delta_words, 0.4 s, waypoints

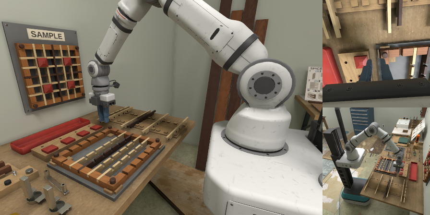R -255 290 706, 0 100 -1, 88 -1 -47, 19. Base. Camera 361, 0 31 95, 100 -1 0

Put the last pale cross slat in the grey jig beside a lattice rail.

R left 45 down 5 away 165 tipaway 0 B500500500
